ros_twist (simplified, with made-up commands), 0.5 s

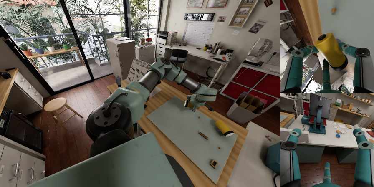R 271 -544 279, 95 10 -29, 2 -97 -26, 142, tips 0 -82 147, 71 41 147, -71 41 147. L 622 360 144, 40 37 -84, -59 -60 -54, 52, tips 0 42 147, 23 -19 145, -24 -18 144. Base. Head 66 41. Camera 60 76 671, 30 69 -66, 92 -40 0

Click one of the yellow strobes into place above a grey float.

right_twist: {linear: {x: 0.000, y: 0.001, z: 0.000}, angular: {x: 0.00, y: 0.00, z: 0.00}}
right_gripper: {position: 0.142}
right_thumb: {thumb_x: 0.000, thumb_y: 0.000, thumb_z: 0.000}
right_index: {index_x: 0.000, index_y: 0.000, index_z: 0.000}
right_middle: {middle_x: 0.000, middle_y: 0.000, middle_z: 0.000}
left_twist: {linear: {x: -0.144, y: 0.173, z: 0.052}, angular: {x: -0.08, y: 0.04, z: 0.37}}
left_gripper: {position: 0.037}
left_thumb: {thumb_x: 0.000, thumb_y: 0.000, thumb_z: 0.000}
left_index: {index_x: 0.006, index_y: 0.003, index_z: 0.001}
left_middle: {middle_x: -0.005, middle_y: 0.001, middle_z: 0.002}
cmd_vel: {linear: {x: 0.000, y: 0.000}, angular: {z: 0.000}}
head: {pan: 0.00, tilt: 0.00}
